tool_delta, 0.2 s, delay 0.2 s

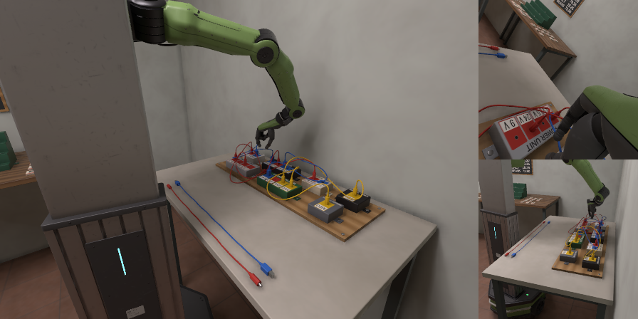R 103 309 987, -11 98 15, -89 -17 43, 9, tips 15 30 124, 16 63 125, 6 44 74, -10 40 67. Base. Camera 1258, -1 36 93, 100 2 0

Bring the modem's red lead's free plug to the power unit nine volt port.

R556462520505505508500t500500500i500501500m500500500r500500500 B500500500
